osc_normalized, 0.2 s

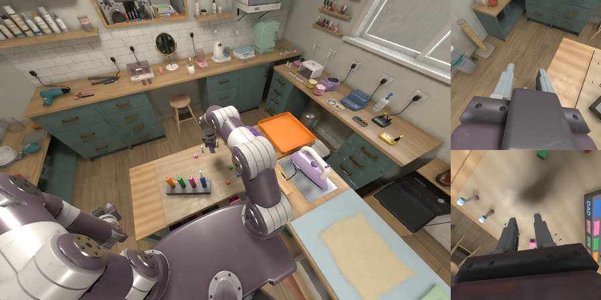R 531 -193 129, -5 -8 -100, -85 53 0, 32. L 366 365 216, 71 42 -57, 36 -91 -22, 44. Base. Camera 9 -30 869, 53 -25 -81, -42 -91 0

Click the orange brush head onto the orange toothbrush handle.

[0.138, -0.096, -0.051, -0.108, -0.002, 0.472, 0.33, 0.000, 0.000, 0.000, 0.000, 0.000, 0.000, 0.07, 0.000, 0.000, 0.000]
